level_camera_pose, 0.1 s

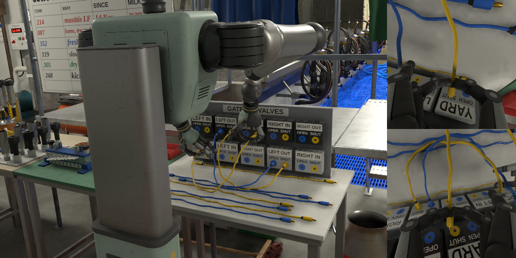R 197 495 1557, -2 95 32, -85 -18 50, 0, tips 0 -12 129, 23 78 145, 0 6 132, -23 77 145. L -17 586 1673, 33 91 25, -87 19 46, 0, tips 0 11 129, 23 -78 146, 0 -7 131, -23 -78 145. Base. Camera 668, -2 27 96, 100 6 0
R549624639498595532415482550000t500500500i500500500m500500500r500500500 L496646668533591525413519546000t500500500i500500500m500500500r500500500 B500500500

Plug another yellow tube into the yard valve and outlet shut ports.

R550627642498595532415481550000t500512492m500480485 L497655670534591525414519547000t500477481m500534466r500501500
